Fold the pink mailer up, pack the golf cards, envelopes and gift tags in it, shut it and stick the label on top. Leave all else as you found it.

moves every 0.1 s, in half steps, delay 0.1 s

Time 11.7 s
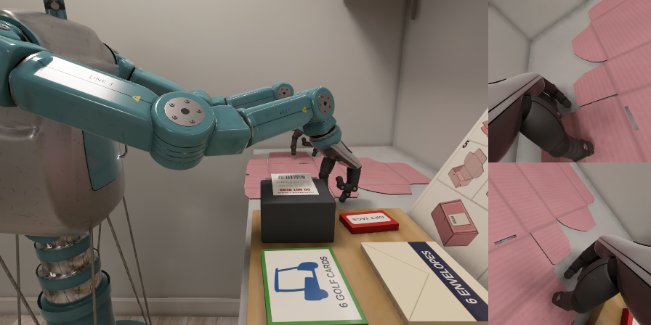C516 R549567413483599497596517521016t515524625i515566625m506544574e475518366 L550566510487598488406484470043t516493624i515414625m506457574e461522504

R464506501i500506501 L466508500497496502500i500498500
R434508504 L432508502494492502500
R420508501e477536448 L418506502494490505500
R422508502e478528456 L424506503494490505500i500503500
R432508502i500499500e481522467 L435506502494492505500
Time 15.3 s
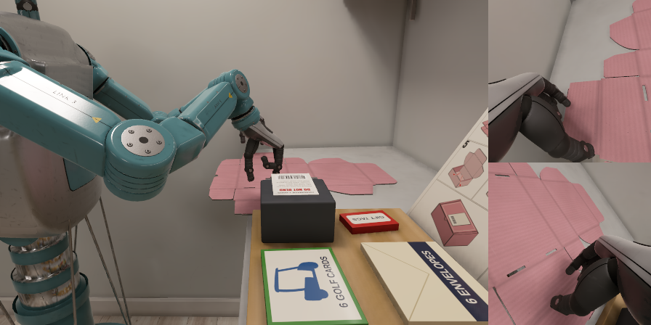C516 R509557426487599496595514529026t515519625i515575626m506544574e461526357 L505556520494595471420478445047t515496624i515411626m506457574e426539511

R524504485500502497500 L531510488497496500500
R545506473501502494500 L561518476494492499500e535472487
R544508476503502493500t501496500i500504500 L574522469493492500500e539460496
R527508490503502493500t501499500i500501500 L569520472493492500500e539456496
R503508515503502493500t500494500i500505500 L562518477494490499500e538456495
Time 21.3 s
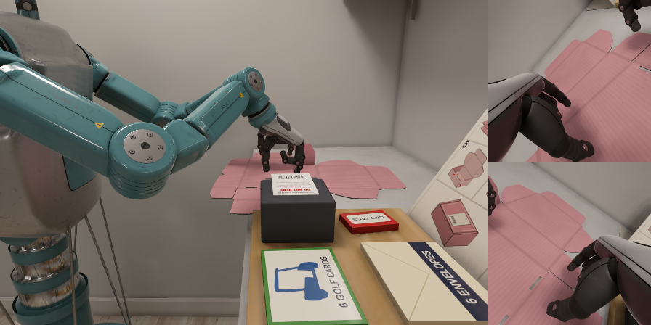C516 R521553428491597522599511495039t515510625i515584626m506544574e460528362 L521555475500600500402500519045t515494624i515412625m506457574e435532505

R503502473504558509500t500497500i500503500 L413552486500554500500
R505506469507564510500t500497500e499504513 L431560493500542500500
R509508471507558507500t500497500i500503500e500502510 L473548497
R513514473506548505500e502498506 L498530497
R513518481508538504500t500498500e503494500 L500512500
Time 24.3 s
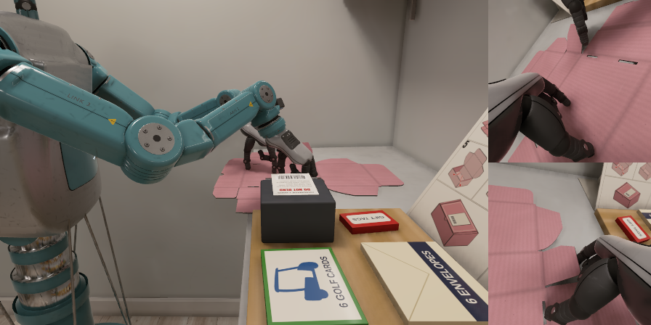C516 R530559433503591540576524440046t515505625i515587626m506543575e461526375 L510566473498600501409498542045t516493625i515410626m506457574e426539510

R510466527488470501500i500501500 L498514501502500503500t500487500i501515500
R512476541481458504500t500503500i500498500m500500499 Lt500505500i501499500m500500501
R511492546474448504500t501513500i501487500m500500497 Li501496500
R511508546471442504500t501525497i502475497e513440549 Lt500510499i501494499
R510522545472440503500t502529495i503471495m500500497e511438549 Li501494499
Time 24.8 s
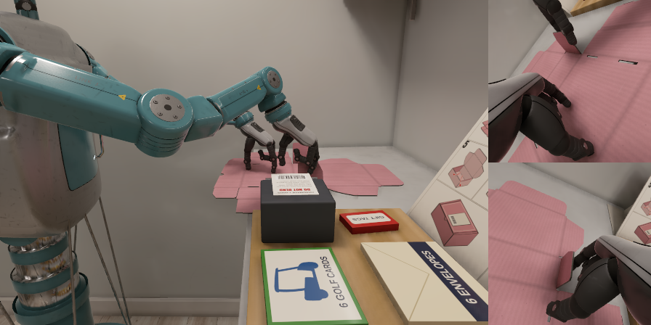C516 R531556442488597521593518469026t516518624i516575625m506544572e465513386 L510566473498600501409498542046t516496625i515412625m506457574e426539510

R510530535480452502500t499493500i499507500m500500502e501450549
R508532524486466501500t499488502i498515502e494470546 Li500494500
R508530514488474501500t499482502i498524502e488478541 Li500494500
R507522507490476500500t500497500i499510500e492484530 L500512500i500494500
R508494501491474494500t499498500i499508500e505490494
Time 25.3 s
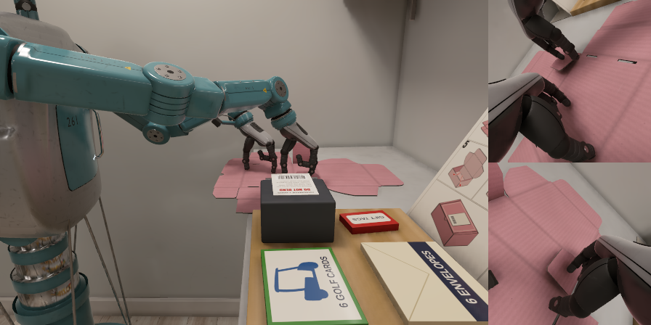C516 R533563447483599499599517501034t515515624i515584625m506544574e463504397 L510566473498600501409498542048t516497624i515410625m506457574e426539510

R509466499493470487500t500502500i500501500 Li500493500
R508450494494468485500i501496500e527482441
R506448491492464486500t500504500i501493500e525472442
R509458489492458489500t500499500
R511470485490452493500t500509499i500493500m500500499 Li500497499
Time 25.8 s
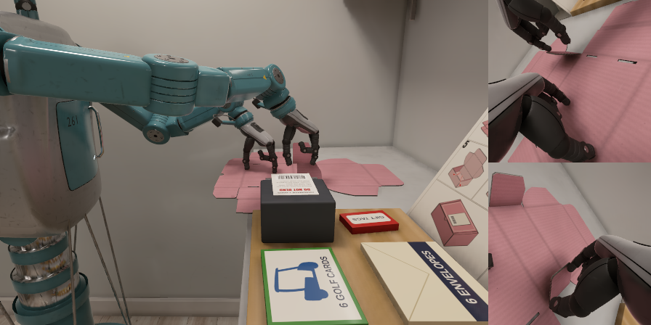C516 R535552445497599490595506530030t515517624i515580625m506544574e469500385 L510566473498600501409498542050t516497624i515408626m506457574e426539510

R514480478488446494500t501521496i501482497m500500497
R515484472489442491500t502526494i502478495
R509488469487436489500t500496501i500501500m500500501 Li501498500
R505494469487436489500t499491503i499506502
R503498480493458493500t499488503i499506503
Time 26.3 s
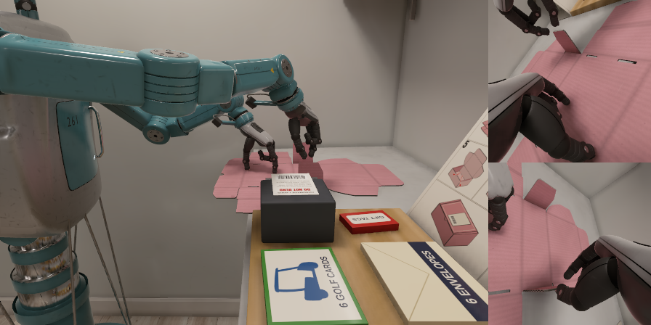C516 R538547437514597481566505575013t516528623i516569624m506543573e471500372 L510566473498600501409498542050t515497624i515408625m506457574e426539510

Rm500500501 Li501499500
Li500499500
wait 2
Li500500501
hold
R503504500
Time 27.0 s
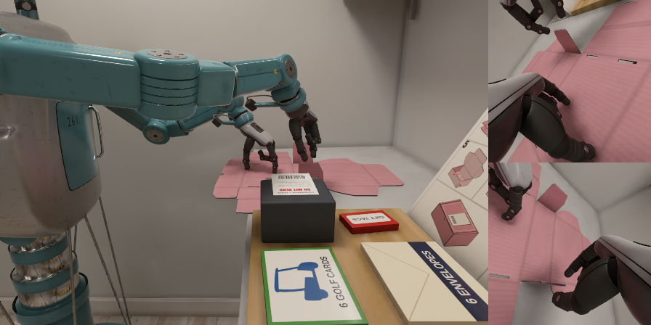C516 R538547436516597481561505579017t515524624i515569626m506543574e471500371 L510566473498600501409498542049t515497624i515408626m506457574e426539510

hold
Li501500499
R501502502500498500500
hold
Li500501500
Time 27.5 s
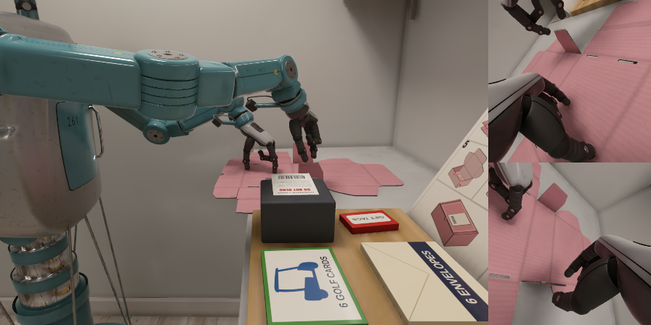C516 R539548437516597481561505579017t515524624i515569626m506543574e471500371 L510566473498600501409498542049t515497624i515408625m506457574e426539510

R506512501500492500500t500501501 L498514501502498503500
R513534501498476497500 L498516504500496500500
R516546501496468495500t500502500i500497500 L497520507499494498500i500501501
R516542501498472497500i500498500 L497522510500494500500
R510528503500482497500t500503499 L496524508500496500500i500502501
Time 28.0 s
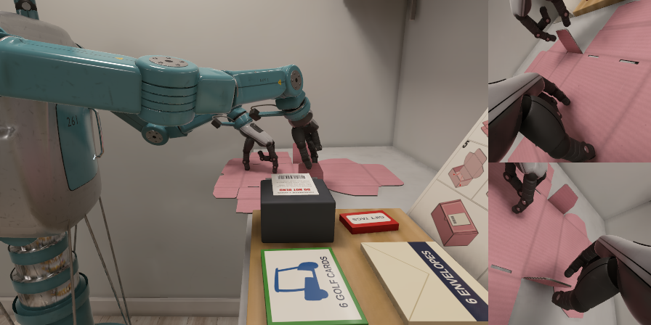C516 R541555437522596483545505589015t515526625i516567626m506543574e470504374 L510567473501600500408501539049t516497624i516409626m506457574e425540510

Rt500509498i500493498m500500499 L496526508500496500500
R503504500500498500500t500502500i500497500m500500501 Lt499500501
Rt500502500i500496500 Li499502500
Rt500502499i500496499m500501500
Rt501515496i502484495m500500497 Lt498501500
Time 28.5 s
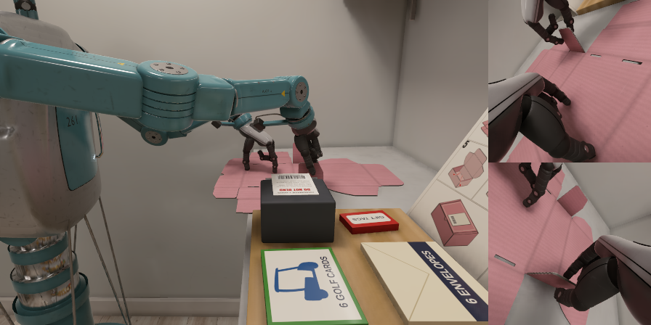C516 R542557437523596484542505591008t515530624i516563625m506543575e470504375 L510566473501600499408501538049t516497625i516409626m506457574e425540510

Rt500499500i500501500m499500500
Rt500506499i501494499m500500499
Rt501513496i502487495m500500497
Rt502517494i503483493 Li499502499
Rt502515494i503486494m500500497
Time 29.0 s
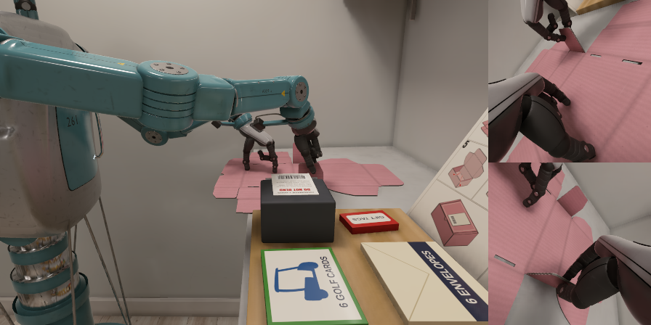C516 R542557437523596484542505591000t515539622i517553623m506544571e470504375 L510567473501600499407501538049t516497625i515409625m506457574e425540510

Rt503521490i504480490m500500497 Lt498501500
Rm500500497 Lt497501500
Rt503522490i503478489m500500497
Rm500500497 Li500502501
Rt504523490m500500497
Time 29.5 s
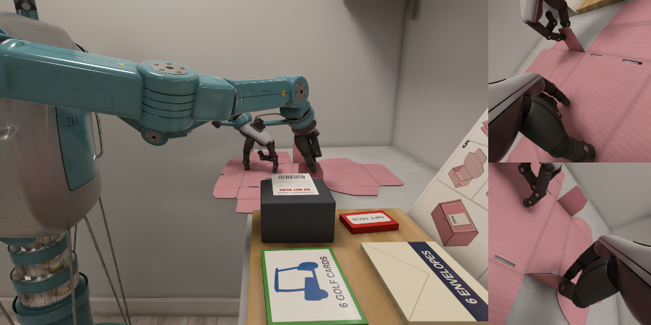C516 R542557437523596484542505591000t515540622i517552623m506544567e470504375 L510567473500600499407501538049t516497625i515409625m506457574e425540510

R500500503m500500497 L495528506
R494498505 L492528506502498499500
R486494508500498500500t504523489m500501498 L487528507
R475490510502498499500e505496472 L483528507500496500500
R471488514503498498500t505525489i505477488e504496468 L480528507500494500500t498502499
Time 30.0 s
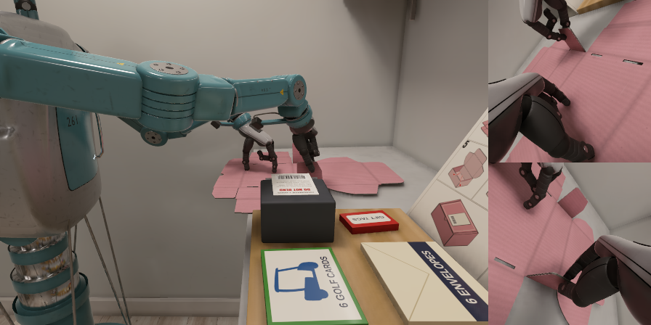C516 R540556438524596485541504591000t515540622i517552623m506545563e470504371 L509566473501600500407501537048t514496625i515409625m506457574e423541510

R467488516504500499500 L477528506500492500500t500503499
R467490516506502501500 L480528507t502504500
R468492513507504500500i505475486 Lt505504500
R469494512507506500500 L492526506t506502501i499504501
R468496513507508500500 Lt507502501
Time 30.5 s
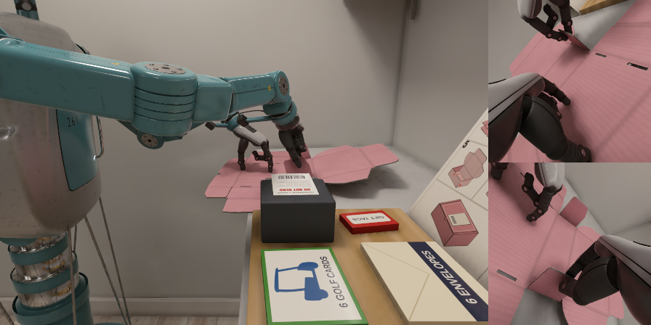C516 R531553441525596489544499590000t514542622i517553624m506545562e470505364 L506567473504600499406504534050t509498623i516410626m506457574e420543511

R466498515508510501500 Lt508501501
R466502515507512503500 Lt510500501i498502500
R468508513504512502500 Lt511499501
R466516515504510502500
R463528517500512503500t508521490i505474486 Lt512498500i498501499
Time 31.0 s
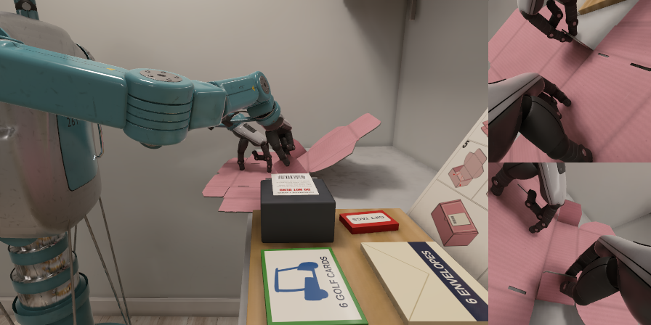C516 R524554443525596491552495585000t512543622i517553624m506545562e469508361 L506567474503600499406503534051t511499624i515411626m506457574e421543511

R458542518492514506500
R464544516490510507500 Lt512498500i499500499
Lt512498501
R499520498497502502500 Lt511498501i500500501
hold
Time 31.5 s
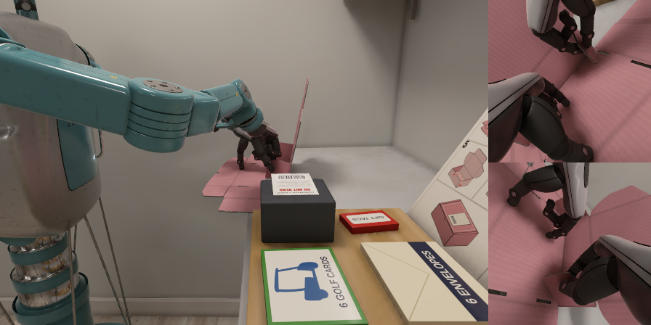C516 R516558446522597486559498581000t515542622i517554624m506545562e468511365 L506567475501600501406501534049t513498624i514411625m506457574e421543511

Lt511498501i501499501
Li501499500
R505514496495498504500 L496526495498496501500
R506516498492496506500 L495526494498492501500t510498501i501498500
R507518500489496505500 L494526492498488501500t506498501i501499500
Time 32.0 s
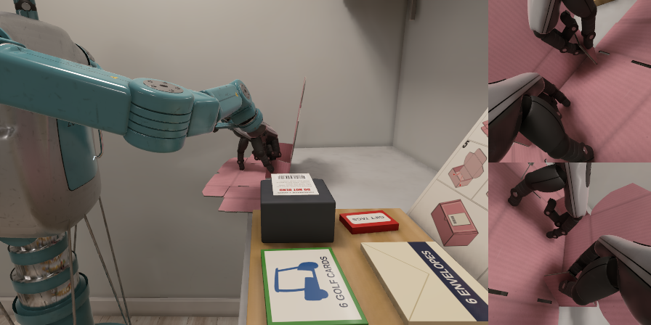C516 R516559447521596484558501582000t515542622i517554624m506545562e469510366 L506567475502600501405502532049t512497624i515411626m506457574e421543511

R507520500488496504500 L494526492497486502500t507498501i500498500
R506520498486496505500 L494526492497486502500t507500501i500499500
R508520497486494505500 L495526494498488501500t506495501i500505500m500500499
R509522499487494507500 L495526494498488501500t507489500i500512500m500500497
R510522497488494504500 L495526494498486501500t508480500i501520499
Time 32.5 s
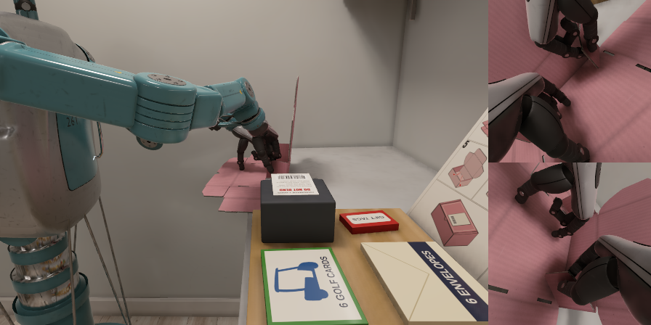C516 R517560448520595476554509584000t517542622i517553624m506545562e469508372 L506567474502600501403502524047t506496624i515411626m506457574e420544509

R509520496490496503500 L495526494498488501500t509478500i501522499m500500497
Lt509483500i501513499m500500497
L499528496498496504500t510490501i501501500m500500497
R507518493497500502500 L499528496t510493501i500495501m500500497
Lt510496501i500493501m500500497
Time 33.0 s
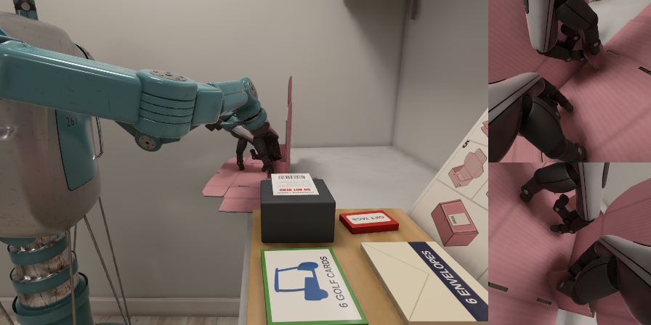C516 R517560448520594472551514585000t519541623i517553624m506545562e469508374 L505567474502600500402502517038t506493624i516424625m506456568e420545508

Lt509498501i500491501m500500497
R509516491 Lt507499500i500490500m500499499
R501518492500510503500t500517493i504479490e502498499 L502528499500508503500
R491520491500526503500t499513495i503483492 L502526503500524503500t507501500i500488500m500500504
R488524494497528502500t499511496i503486494 L503526508500536503500t506499501i500491501m500501507
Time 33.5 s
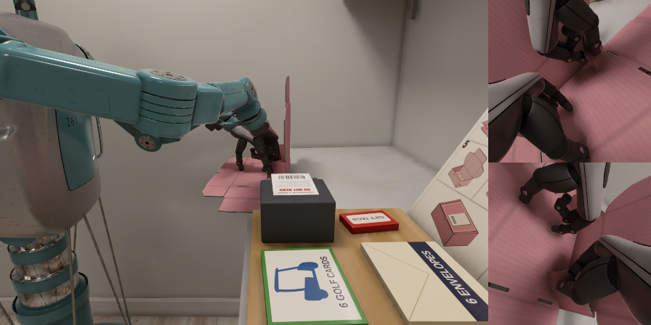C516 R515561448517594471558514580000t518540623i518552624m506545562e469507374 L505567474502600500403502525042t512495624i515419625m506456567e420544510

R493528497t499511496i501489495 L505526511500542503500t503502501i500490500m500501507
R497532500494502502500t500511496i499491496 L504526512500534503500i501492500
R500536500492496503500t502510496i499494497 Li501493500
R502534499494494502500i501496499 Lt494500500
Rt504510497 L500526510500502497500
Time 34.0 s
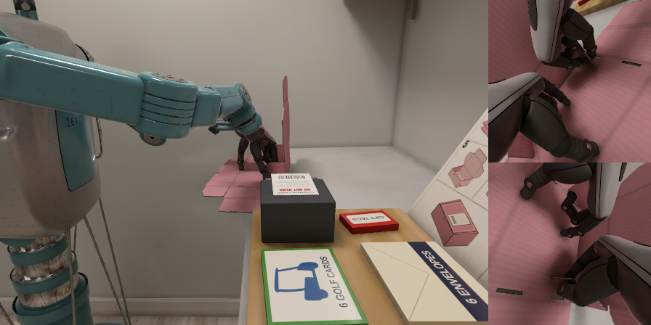C516 R514566447515593467561518577000t515537624i517550623m506545562e468509376 L506567474500600499411501545049t522497624i516408626m506457574e422541513

Ri501497499 Lt492501500
Rt503510497 Lt492497500i499502500
Rt503510497i500497499 Lt493492500i500506500m500500498
R504512499t503513496i500494498m500500501 Lt494488500i500511500m500500497
R504516499t504522491i502486493m500499502 Lt494489501m500500497
R504522499t505527488i504482490 Lt493493501i500507501m500500497
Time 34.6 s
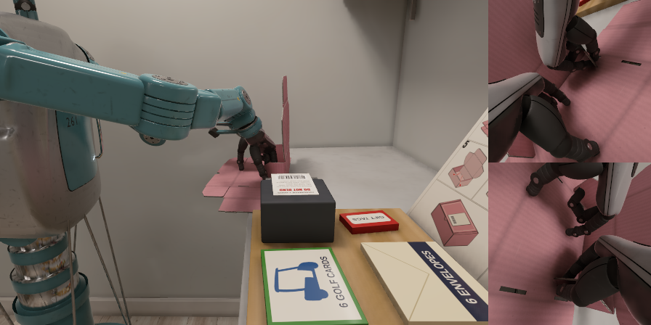C516 R514566447516593467561518578000t515537624i517550623m506546562e468509377 L506567474501600499411501545046t523496624i515413626m506457571e422541513

R503524500i502481490 Lt493495500i500501500m500500497
R501526502t505528487m500500499 Lt493497500i500498500m500500497
R502526499i503483491 L501528509500502500500t493498500i500497500m500499498
Rt503526488i503481490 Li500497500m500499500
R503528498 Lt493499501i500496500m500500502
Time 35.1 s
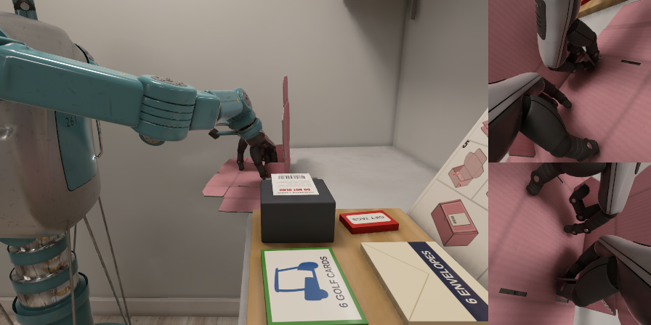C516 R514567447516593467561517578000t515537624i517548622m506545563e468510377 L506566474501600499411501546045t523496624i515416626m506456567e422541513

R503528498 Lm500500503
R502528496
Lt493500500i500498500m500500502
hold
Lm500500502
hold
L501514509500500500500t493493500i500504500
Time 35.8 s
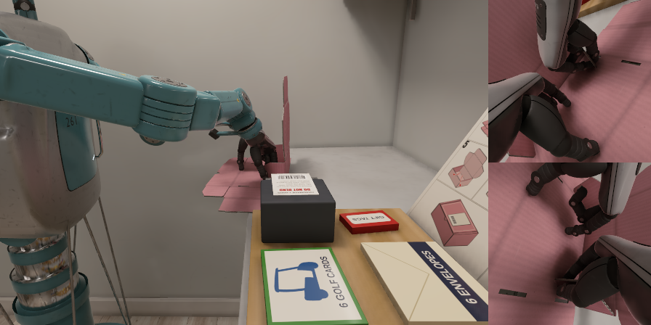C516 R514567447516593467561517578000t514536624i518547622m506545563e468510377 L506566474501600499411501546047t523496624i515412626m506456572e422541513

R502530496 L504490509501498502500t493489500i500509500m500500498
L504464509500494500500t496485500i500512500m500500497
L503442508499492498500t499489499m500500497
R498528494 L499438516500488497500t499502500i500498500m500500504
L494438529499484496500
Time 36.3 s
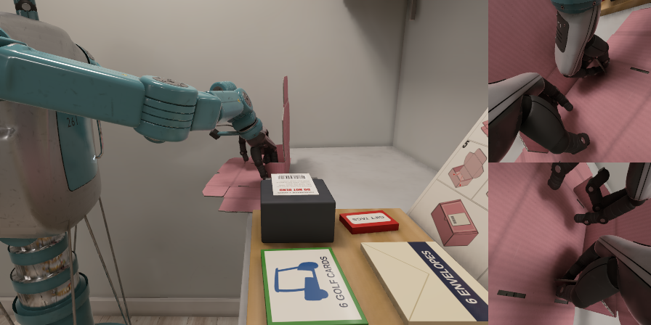C516 R514567448516593467561517578000t515535624i518546622m506545563e468510377 L505555478501600500408501538031t515484624i515420626m506456572e424538515

L491440546497482492500t500504500i500499499m500500504
L493450559497482492500
L507466571498486494500t500496500i500505500
L528480583499494498500i500503500m500500499
L547490592501500504500t500492500i500507500m500500497
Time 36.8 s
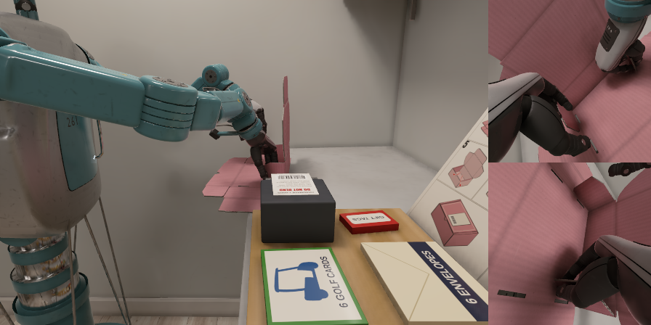C516 R514567448516593467561517578000t515535624i518546622m506545563e468510377 L506544493507600498404507528029t515484624i515423625m506456574e423535523

L557496597502504506500t500496500i500504500m500501500
L556496588502504506500t500496500i500504500m500500501
L544498567t500501500i500501500
L529520541t500496499i500505499m500500499
L516558518501500502500t500499500i500502500m500500501
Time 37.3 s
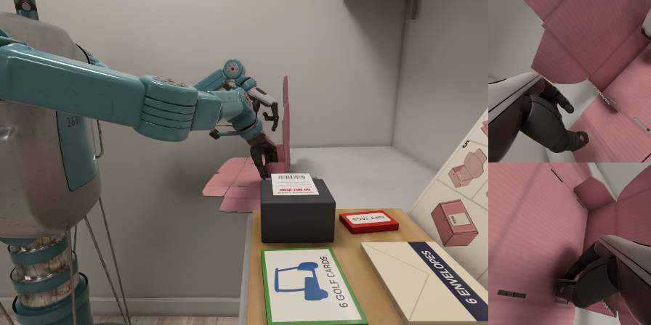C516 R514567448516593467561517578000t515535624i518546622m506545563e468510377 L518546513502600499405503530020t515478624i515430625m506457573e429525525

L505590504t500498500m500500501
L503606500t500495499i500505499m500500499
L503596500t500499500i500501500m500499500
L503568500t500496500i500504500m500500499
L502542499t500502501i500498501m500500501
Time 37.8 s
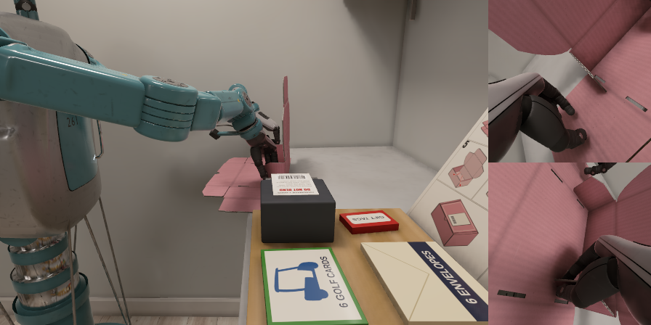C516 R514567448516593467561517578000t515535624i518546622m506545563e468510377 L518566513502600499405502530016t516475624i516432625m506456573e425532522

L502526499
R499528496 L497528500
L488528501500498500500t500502501
R499530496 L477528502500494500500
L465526503500490503500t501505501
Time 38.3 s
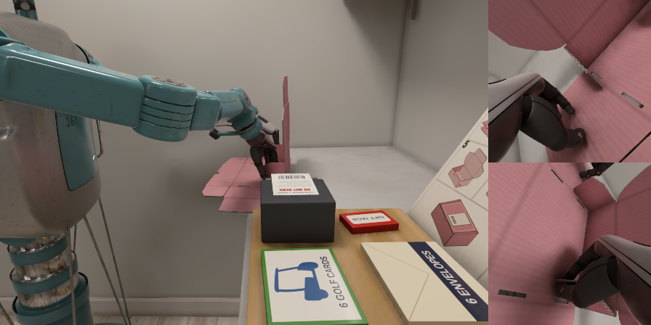C516 R514567448516593467561517578000t514535624i518546622m506545563e468510377 L516566513504600500404504527012t514469623i515428626m506457574e423534523

L457526502500490503500t502510502
L452526502500490503500t502512502
R501530494 L457526502499492506500t502513502i500504499
L467526502499494506500t503516503i500505499
L477526502499496506500t503517503
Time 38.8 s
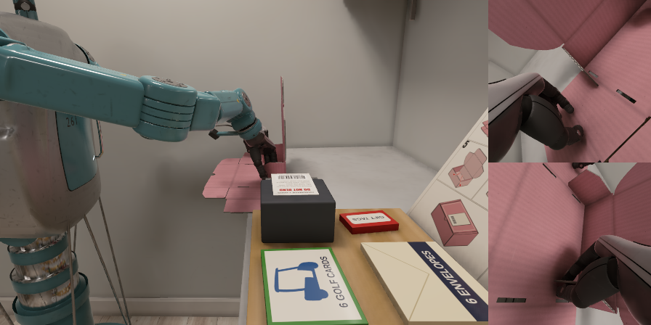C516 R514567448516593467561517578000t514535624i518545621m506545563e468510377 L508567513505600499402505520011t514468622i515429625m506457574e414539526

Lt503519503i500504500
L496516501t503522503i500502500
L506502501t503523503
L501472502t503522503i500501500
L488430501i500499500
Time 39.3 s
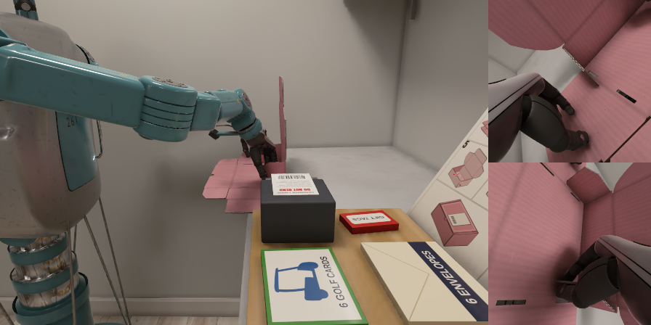C516 R514567448516593467561517578000t514534624i518545621m506545563e468510377 L507565514502600499402502520029t517488626i515432625m506457574e415538527

L484422502t499495499i500498500
R501528492 L491460501t498487499
Lt498487499
L503502500
hold
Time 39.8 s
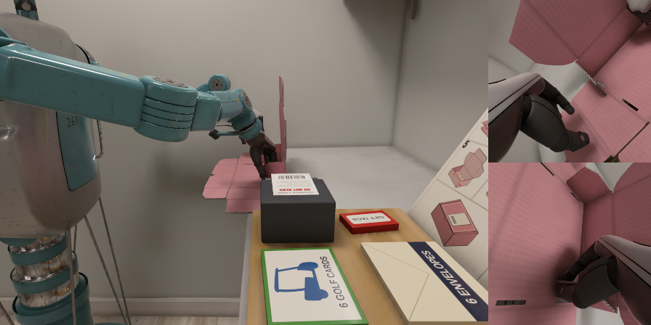C516 R514567448516593467561517578000t514534624i518545621m506545563e468510377 L504554514503600499402503519020t516478625i515430625m506457574e415535530

L499502496500500500500t500500499i500499500
L484502477500500493500
L467500455498500484500t500502500i500497500
L457500440495502479500i500498500
L456502436494504477500t500502500i500497500
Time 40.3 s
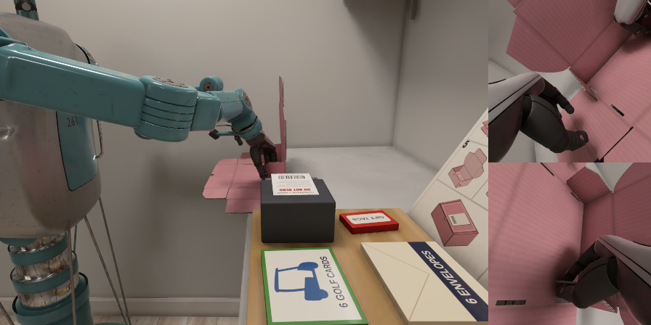C516 R514567448516593467561517578000t514534624i518545621m506545563e468510377 L498553505513599498403513520022t515479624i515427625m506457574e407541529

L456504433494506477500
L459504429494506477500t500503500i500498500
L458508417492508476500t500502500
L456514408491512474500t500502500i500498500
L458520417488512474500
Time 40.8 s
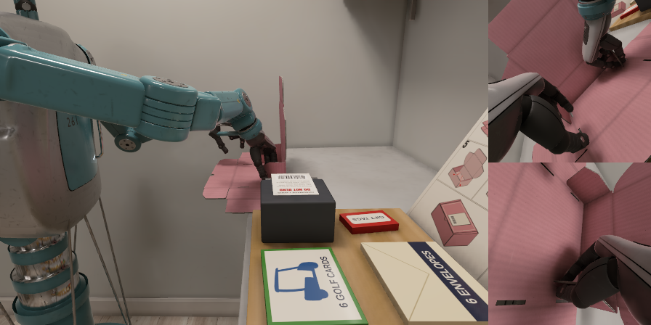C516 R514567448516593467561517578000t514534624i518545621m506545563e468510377 L487554484534593490410536525026t515482624i515425625m506457574e391551523

L458526434487510475500t500499500i499500500
L455532466486508478500t500495500i500505500m500500499
L454536494489506481500t500498500i500502500m500500501
L460540506491504487500t500499500i500501500m500500501
L469542505493502490500t500495499i500505499m500500499
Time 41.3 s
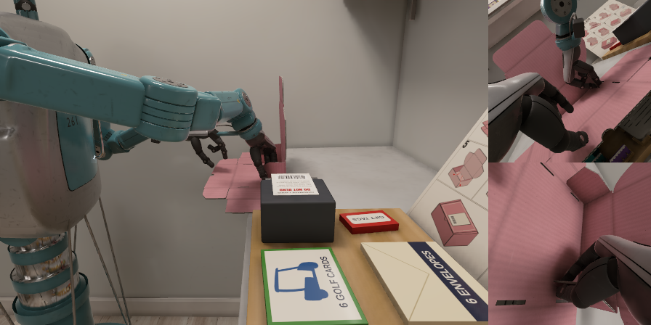C516 R514567448516593467561517578000t514534624i518545621m506545563e468510377 L475562476551583478420555525023t515479624i515426625m506457575e368553520

L488540504t500499500i500502500m500500499
L506536501499500498500t500495499i501505499m500500499
L526526498t500501500i500499500m500500501
L536508499
L532480499498498501500
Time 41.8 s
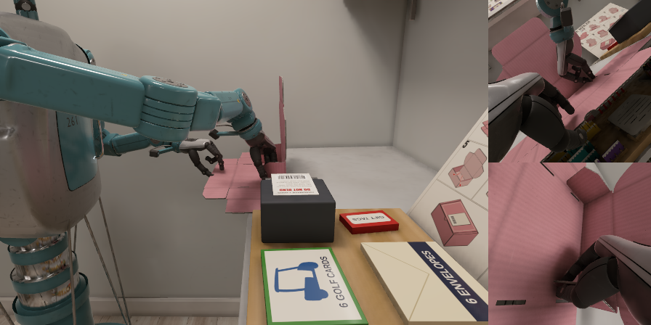C516 R514567448516593467561517578000t514534624i518545621m506545563e468510377 L477568476553582476422557525020t515477624i515429625m506457574e367553520

L522456499497496502500t500501501
L524442500497496507500
L537442500498500511500t500496500
L550446498499504516500t500493499
L559458497497504520500t500491499
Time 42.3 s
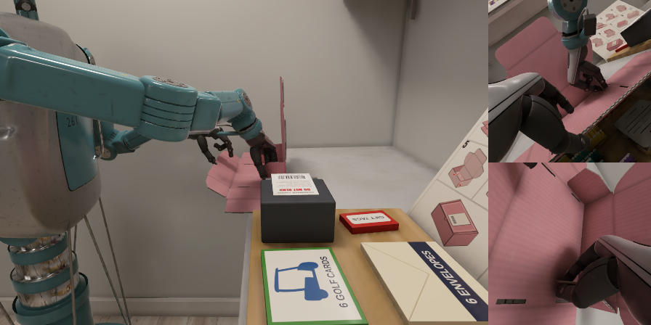C516 R514567448516593467561517578000t514534624i518545621m506545563e468510377 L484556476546585475417552523027t515484625i515428625m506457574e381554521

L566474496498504521500t500490499
L566486496500502520500t501489499
L561500496501502519500t501489499
L554510496501502514500t501490499
L543514498501502512500t500491499
